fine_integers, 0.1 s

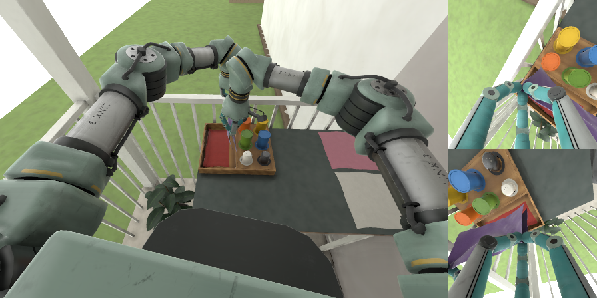R 535 76 264, 7 11 -99, -64 77 4, 2, tips 0 -9 145, 7 4 144, -9 5 144. L 751 112 266, 44 -2 -90, -31 -94 -13, 3, tips 0 10 145, 9 -5 146, -7 -4 145. Base. Head 12 52. Camera 98 15 707, 61 12 -79, 20 -98 0
53536,7581,26361,-10313,28515,1232,209,0,-885,14464,723,356,14362,-880,521,14401,75112,11250,26564,-29618,5258,-6946,296,0,1009,14544,877,-464,14618,-743,-399,14545,0,0,0,2010,9012

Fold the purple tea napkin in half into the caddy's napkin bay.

53542,7572,26362,-10313,28514,1224,0,0,-40,14028,-380,-164,13717,304,-184,13687,75116,11240,26564,-29621,5256,-6952,0,0,8,14029,-669,419,13610,737,375,13643,-5,14,4,2029,9011
